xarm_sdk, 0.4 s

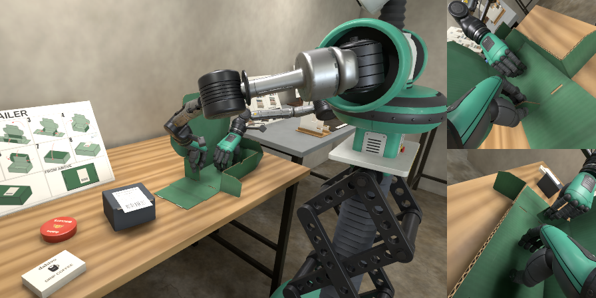R 479 0 797, 1 1 -100, 0 100 1, 50, tips 15 14 124, 21 79 125, 4 80 125, -13 80 121, -28 82 110. L 514 164 832, 12 0 -99, 6 100 1, 0, tips 15 -40 123, 23 -52 125, 6 -52 123, -10 -40 62, -21 -39 56. Base. Camera -142 920 1308, 54 -76 -36, -80 -60 6
right.set_servo_cartesian([478.8, 0.5, 797.4, 179.7, 0.7, -179.9])
right.set_gripper_position(446)
right.move_thumb(14.9, 14.2, 124.2)
right.move_index(21.0, 79.3, 125.4)
right.move_middle(3.9, 79.8, 124.9)
right.move_ring(-12.5, 79.7, 121.4)
right.move_little(-27.8, 81.6, 109.5)
left.set_servo_cartesian([513.7, 164.1, 832.4, 179.7, 7.1, 176.4])
left.set_gripper_position(0)
left.move_thumb(15.0, -40.3, 123.4)
left.move_index(22.9, -52.0, 125.0)
left.move_middle(6.5, -51.5, 123.0)
left.move_ring(-9.6, -40.5, 61.8)
left.move_little(-20.6, -39.2, 55.8)
base.move(0.0, 0.0, 0.0)

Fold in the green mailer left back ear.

right.set_servo_cartesian([477.7, -1.4, 787.2, 179.8, 0.5, -179.8])
right.set_gripper_position(437)
right.move_thumb(15.8, 15.3, 124.7)
right.move_index(21.0, 79.5, 125.6)
right.move_middle(3.9, 80.0, 125.0)
right.move_ring(-12.2, 79.5, 121.2)
right.move_little(-27.7, 81.7, 109.5)
left.set_servo_cartesian([508.9, 163.5, 816.6, 179.0, 12.2, 176.3])
left.move_thumb(21.7, -78.6, 100.2)
left.move_index(18.5, -31.7, 114.0)
left.move_middle(4.4, -35.4, 114.6)
left.move_ring(-9.5, -40.4, 57.6)
left.move_little(-20.9, -40.2, 52.8)
